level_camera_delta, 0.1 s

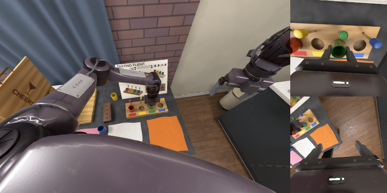R 351 345 233, 0 100 0, 97 0 -25, 110. L 48 685 369, 0 100 1, 99 0 12, 45. Base. Camera 750, 0 84 55, 100 0 0

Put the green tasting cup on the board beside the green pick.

R500500500500500500500 L500504500500500500495 B500500500
